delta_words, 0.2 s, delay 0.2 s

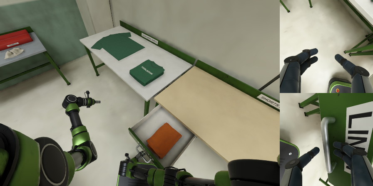R 16 1035 141, 62 56 55, 42 -83 37, 36, tips 0 -27 145, 12 26 146, -12 26 146. L -382 796 503, -2 86 51, 100 0 5, 43, tips 0 31 146, 12 -30 147, -12 -29 147. Base. Head 4 53. Camera 1727, 0 80 60, 100 0 0

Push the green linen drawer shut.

R right 0 close 14t500508500i500492500m500492500 L right 0 open 1t500501500i500500500m500499500 B500500500
